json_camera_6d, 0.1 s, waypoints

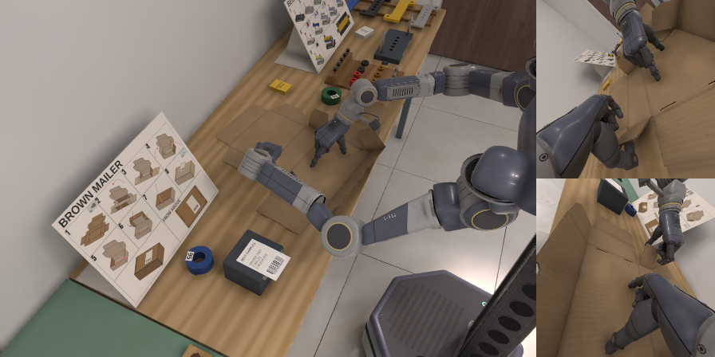R 192 -66 1479, 1 67 74, -88 36 -31, 74, tips 15 -14 123, 15 107 123, 6 43 74, -10 40 66, -22 39 59. L 4 -32 1418, -9 43 90, -39 81 -43, 27, tips 16 -17 107, 16 -76 108, 6 -44 74, -10 -40 66, -21 -39 59. Base. Camera 1063, -2 -67 -74
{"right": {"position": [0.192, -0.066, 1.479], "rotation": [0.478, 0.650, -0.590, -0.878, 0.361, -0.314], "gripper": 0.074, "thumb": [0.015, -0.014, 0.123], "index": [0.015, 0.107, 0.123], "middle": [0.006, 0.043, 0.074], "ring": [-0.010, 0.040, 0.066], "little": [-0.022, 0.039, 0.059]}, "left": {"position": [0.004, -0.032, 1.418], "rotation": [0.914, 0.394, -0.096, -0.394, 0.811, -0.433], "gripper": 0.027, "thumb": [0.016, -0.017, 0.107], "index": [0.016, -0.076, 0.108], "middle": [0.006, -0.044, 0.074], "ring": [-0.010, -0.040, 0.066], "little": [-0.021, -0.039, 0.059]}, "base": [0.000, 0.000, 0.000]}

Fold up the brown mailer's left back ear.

{"right": {"position": [0.195, -0.052, 1.493], "rotation": [0.482, 0.644, -0.595, -0.876, 0.369, -0.311], "gripper": 0.059, "thumb": [0.016, 0.002, 0.127], "index": [0.016, 0.104, 0.124], "middle": [0.006, 0.043, 0.074], "ring": [-0.010, 0.040, 0.067], "little": [-0.021, 0.039, 0.060]}, "left": {"position": [0.011, -0.044, 1.413], "rotation": [0.917, 0.388, -0.090, -0.387, 0.814, -0.432], "gripper": 0.027, "thumb": [0.016, -0.018, 0.107], "index": [0.016, -0.076, 0.108], "middle": [0.006, -0.043, 0.073], "ring": [-0.010, -0.040, 0.065], "little": [-0.021, -0.039, 0.060]}, "base": [0.000, 0.000, 0.000]}
